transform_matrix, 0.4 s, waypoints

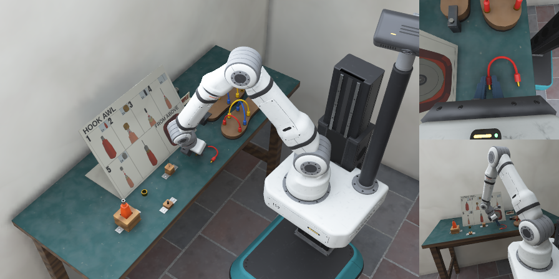R 179 -405 17, -45 -7 -89, -16 99 0, 11. Base. Camera 1098 519 1486, -50 -47 -73, -67 74 -2
matrix: -0.879 -0.156 -0.450 0.179 -0.138 0.988 -0.073 -0.405 0.456 -0.002 -0.890 0.017; gripper: 0.011
base: 0.000 0.000 0.000

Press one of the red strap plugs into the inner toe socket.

matrix: -0.880 -0.156 -0.449 0.179 -0.138 0.988 -0.074 -0.404 0.455 -0.003 -0.890 0.015; gripper: 0.027
